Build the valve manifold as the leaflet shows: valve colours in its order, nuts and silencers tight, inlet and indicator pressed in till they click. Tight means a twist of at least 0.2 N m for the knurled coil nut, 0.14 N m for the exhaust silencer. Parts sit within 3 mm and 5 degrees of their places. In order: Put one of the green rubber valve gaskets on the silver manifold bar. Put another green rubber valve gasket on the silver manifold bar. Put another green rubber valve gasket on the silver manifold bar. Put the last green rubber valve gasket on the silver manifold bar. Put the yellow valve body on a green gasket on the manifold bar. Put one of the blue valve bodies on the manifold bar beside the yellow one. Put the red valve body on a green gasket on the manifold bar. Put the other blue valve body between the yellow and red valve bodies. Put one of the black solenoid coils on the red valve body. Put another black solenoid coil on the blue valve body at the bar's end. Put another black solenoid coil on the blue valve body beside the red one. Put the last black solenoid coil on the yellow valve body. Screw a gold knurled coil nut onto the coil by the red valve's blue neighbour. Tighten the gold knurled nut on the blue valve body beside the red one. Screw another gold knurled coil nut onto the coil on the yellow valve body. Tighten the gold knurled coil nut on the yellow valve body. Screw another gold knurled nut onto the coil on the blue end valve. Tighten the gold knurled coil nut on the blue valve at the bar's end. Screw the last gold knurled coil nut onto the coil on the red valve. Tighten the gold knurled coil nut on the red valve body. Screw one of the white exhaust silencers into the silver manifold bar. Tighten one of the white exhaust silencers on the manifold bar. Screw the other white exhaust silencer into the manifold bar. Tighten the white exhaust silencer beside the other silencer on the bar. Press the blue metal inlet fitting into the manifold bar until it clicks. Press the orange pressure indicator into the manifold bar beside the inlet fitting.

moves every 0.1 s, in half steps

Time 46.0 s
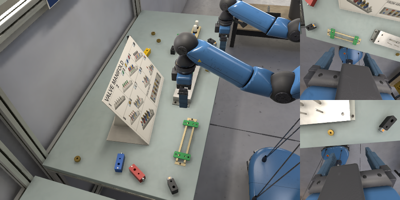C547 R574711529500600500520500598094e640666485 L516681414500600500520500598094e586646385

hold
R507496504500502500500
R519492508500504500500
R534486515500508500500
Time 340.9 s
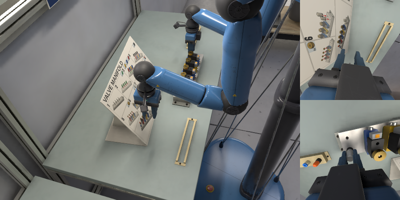C547 R535723537500600500467500406020e601671492 L480707415499600500596501473033e555671397

hold
R500502500500500500510
R500502500500500500508
hold
hold
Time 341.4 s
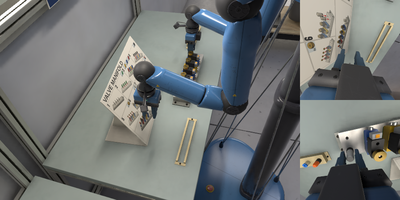C547 R535724537500600500467500406030e601671492 L480707415500600500596501473033e555671397

R500500500500492500500
R500498500500450500500
R500498500500408500500
R500498500500388500500
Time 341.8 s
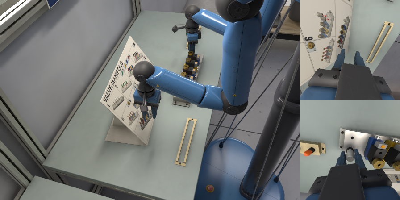C547 R535724537500600500514500401028e601671492 L480707415500600500596501473033e555671397

R500500500500384500500
R500500500500384500500
R500500500500384500500
R500500500500384500500
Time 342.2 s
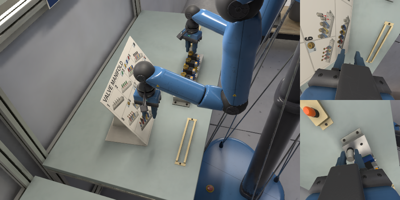C547 R535724537500600500579500439028e601671492 L480707415500600500596501473033e555671397

R501500498500384500500
R501500498500384500500
R500498500498384499500
R502498501498384499500
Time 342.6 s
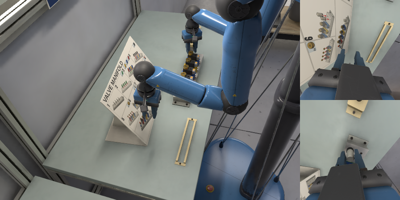C547 R535724537500600500594500533028e601671492 L480707415500600500596501473033e555671397

R500500500500384500500
R500500500500382500500
R500500500500384500500
R500500500500384500500
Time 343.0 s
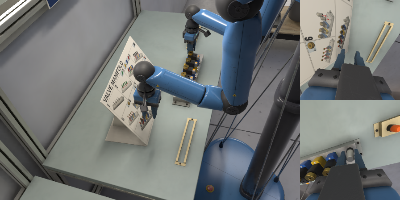C547 R535724537500600500534500594028e601671492 L480707415500600500596501473033e555671397

R500500500500384500500
R500500500500384500500
R500500500500384500500
R500498500500384500500
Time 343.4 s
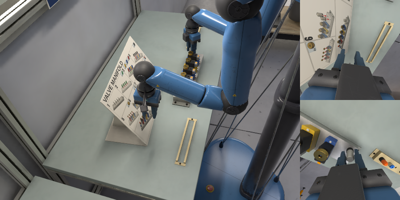C547 R535724537500600500448500586028e601671492 L480707415500600500596501473033e555671397

R500498500500384500500
R500500500500384500500
R500500500500384500500
R500500500500384500500
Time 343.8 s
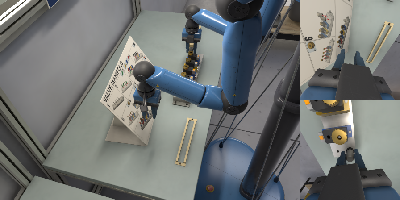C547 R535724537500600500401500514028e601671492 L480707415500600500596501473033e555671397

R500500500500384500500
R500500500500384500500
R500498500500392500500
R501498498500432500500
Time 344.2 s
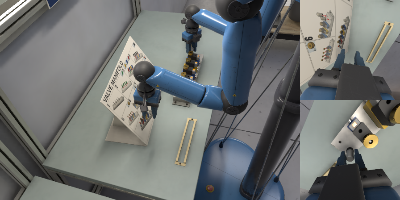C547 R535724537500600500422500438028e601671492 L480707415500600500596501473033e555671397

hold
R500500500
hold
R500500500500500500472
hold
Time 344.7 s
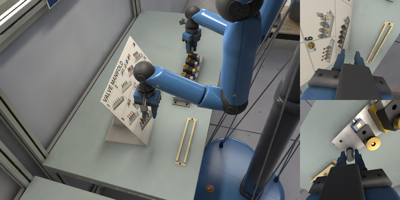C547 R535724537500600500424500435028e601671492 L480707415500600500596501473033e555671397

hold
hold
R500500500500508500500
R500500500500550500500
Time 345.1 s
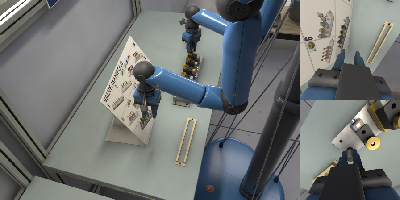C547 R535724537500600500420500440020e601671492 L480707415500600500596501473033e555671397

R500500500500594500500
R500500500500612500500
R500500500500616500500
R500500500500616500500
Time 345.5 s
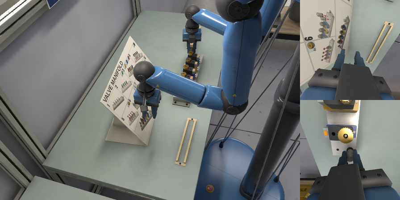C547 R536724537500600500400500509020e601671492 L480707415500600500596501473033e555671397

R500500500500616500500
R500500500500616500500
R500500500500616500500
R500500500500616500500
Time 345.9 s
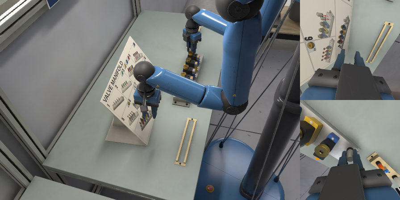C547 R536724537500600500454500589020e601671492 L480707415500600500596501473033e555671397

R500500500500616500500
R500500500501616498500
R500500500501616498500
R500500500500616500500
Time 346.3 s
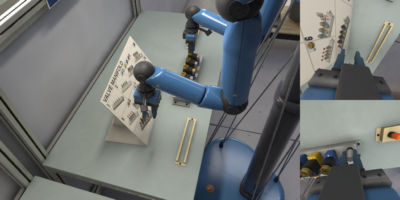C547 R536724537500600500539500592020e601671492 L480707415499600500596501473033e555671397

R500500500500618500500
R500500500501616498500
R500500500500616500500
R500500500500616500500
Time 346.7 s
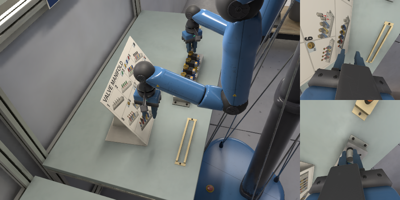C547 R536724537500600500596500528020e601671492 L480707415500600500596501473033e555671397

R500500500501616498500
R500500500500616500500
R500500500500618500500
R500500500500618500500
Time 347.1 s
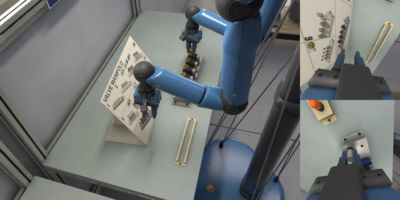C547 R535724537500600500588500452020e601671492 L480707415500600500596501473033e555671397

R500500500500616500500
R500500500500616500500
R500500500500616500500
R500500500500616500500
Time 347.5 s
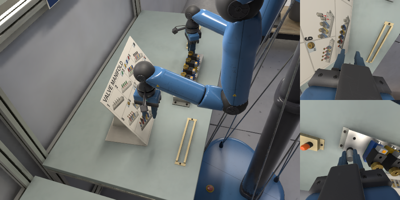C547 R535724537500600500508500400020e601671492 L480707415500600500596501473033e555671397

R500500500500608500500
R500500500500568500500
hold
hold
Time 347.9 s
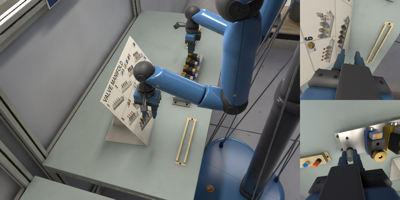C547 R535724537500600500467500406020e601671492 L480707415500600500596501473033e555671397

R500500500500500500500
R500500500500500500510
R500500500500500500507
hold
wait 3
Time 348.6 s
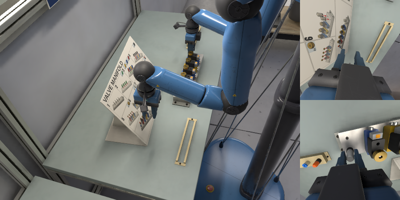C547 R535724537500600500467500406027e601671492 L480707415500600500596501473033e555671397

R500500500500492500500
R500500500500452500500
R500498500500408500500
R500498500500386500500
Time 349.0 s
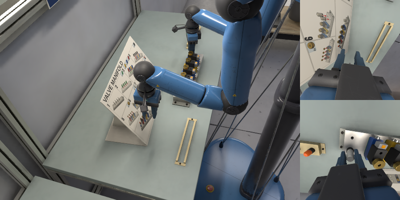C547 R535724537500600500514500401027e601671492 L480707415500600500596501473033e555671397

R500500500500384500500
R501500498500384500500
R501500498500384500500
R500500500500384500500
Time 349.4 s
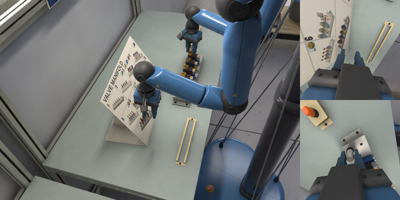C547 R535724537500600500585500448027e601671492 L480707415500600500596501473033e555671397

R500500500498384499500
R500498500498382499500
R500498500500384500500
R500500500500384500500
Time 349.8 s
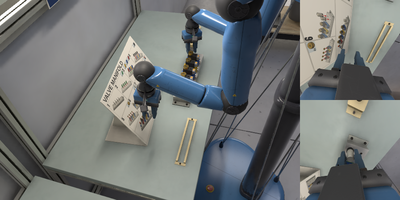C547 R535724537500600500597500523027e601671492 L480707415500600500596501473033e555671397

R500500500500384500500
R500500500500384500500
R502500501500384500500
R502500501500384500500
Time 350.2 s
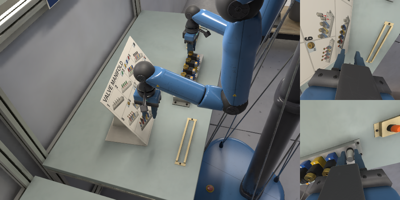C547 R536724537500600500533500594027e601671492 L480707415500600500596501473033e555671397

R500500500500384500500
R500498500500384500500
R500498500500384500500
R500500500500384500500
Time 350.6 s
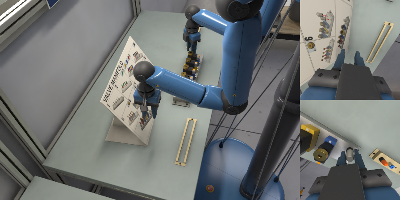C547 R535724537500600500458500591027e601671492 L480707415500600500596501473033e555671397

R500500500500384500500
R500500500500384500500
R500500500500384500500
R500500500500384500500
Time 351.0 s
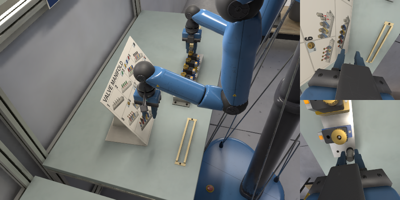C547 R535724537500600500401500514027e601671492 L480707415500600500596501473033e555671397

R501498498500384500500
R501498498500384500500
R500500500500392500500
R500500500500432500500
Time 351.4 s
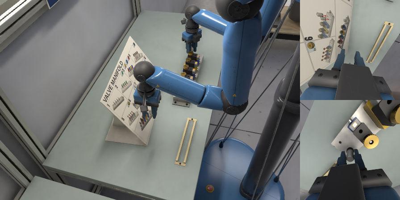C547 R536724537500600500421500438027e601671492 L480707415500600500596501473033e555671397

hold
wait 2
R500500500500500500472
hold
hold
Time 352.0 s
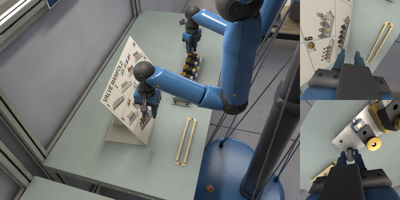C547 R536724537500600500424500435027e601671492 L480707415500600500596501473033e555671397

hold
hold
hold
R500500500500526500500
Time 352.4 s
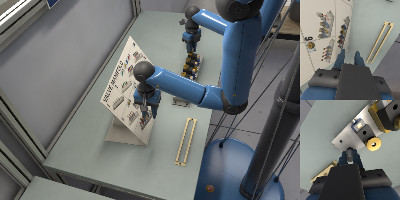C547 R535724537500600500423500437020e601671492 L480707415500600500596501473033e555671397

R500500500500574500500
R500500500500606500500
R500500500500614500500
R500500500502616501500
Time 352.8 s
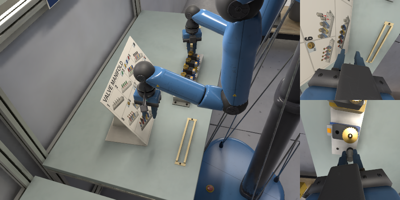C547 R536724537500600500400500510020e601671492 L480707415500600500596501473033e555671397

R500500500502616501500
R500500500500616500500
R500500500500616500500
R500500500501616498500
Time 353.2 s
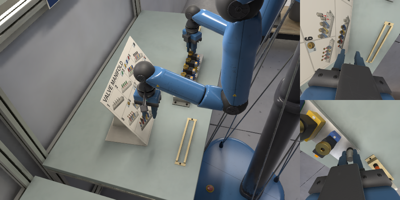C547 R536724537500600500435500576020e601671492 L480707415500600500596501473033e555671397

R500500500501616498500
R500500500500618500500
R500500500500616500500
R500500500501616498500
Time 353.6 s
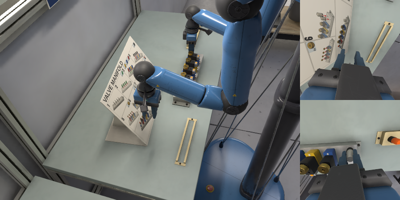C547 R536724537500600500529500596020e601671492 L480707415500600500596501473033e555671397

R500500500500616500500
R500500500500616500500
R500500500501616498500
R500500500500616500500
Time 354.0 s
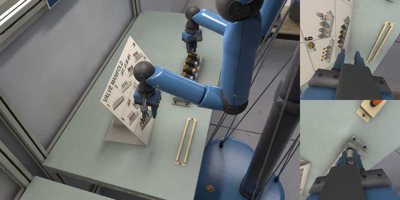C547 R536724537500600500592500538020e601671492 L480707415500600500596501473033e555671397

R500500500500616500500
R500500500500618500500
R500500500500618500500
R500500500500616500500
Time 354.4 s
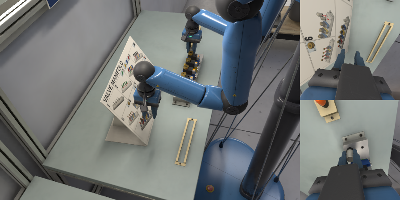C547 R535724537500600500588500452020e601671492 L480707415500600500596501473033e555671397

R500500500500616500500
R500500500500616500500
R500500500500616500500
R500500500500618500500
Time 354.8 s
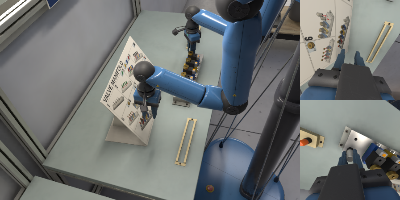C547 R535724537500600500519500402020e601671492 L480707415500600500596501473033e555671397

R500500500500618500500
R500500500500590500500
R500500500500542500500
R500500500500510500500
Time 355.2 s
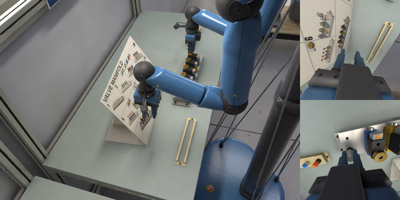C547 R535724537500600500467500406020e601671492 L480707415500600500596501473033e555671397

hold
hold
R500500500500500500510
R500500500500500500507
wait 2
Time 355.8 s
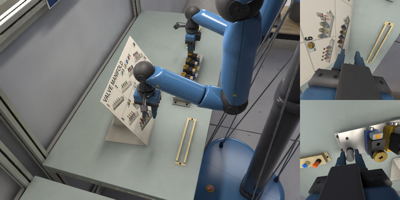C547 R535724537500600500467500406028e601671492 L480707415500600500596501473033e555671397

hold
hold
R500498500500474500500
R500498500500428500500
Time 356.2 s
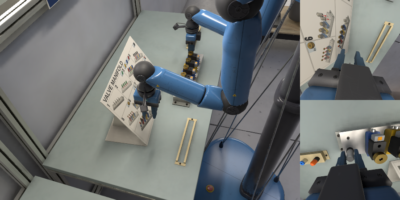C547 R535724537500600500482500402027e601671492 L480707415500600500596501473033e555671397

R500500500500396500500
R500500500500386500500
R500500500500386500500
R500500500500386500500
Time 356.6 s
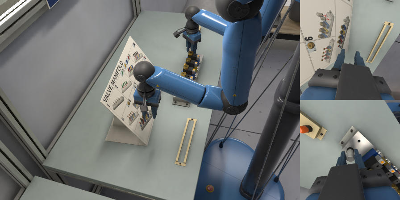C547 R535724537500600500563500422027e601671492 L480707415500600500596501473033e555671397

R501500498500386500500
R501498498498386499500
R500498500498386499500
R500500500500386500500
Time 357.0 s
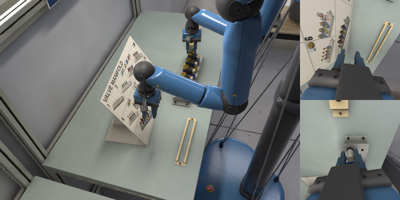C547 R535724537500600500600500497027e601671492 L480707415500600500596501473033e555671397

R500500500500386500500
R500500500500384500500
R500500500500410500500
R502500501500458500500
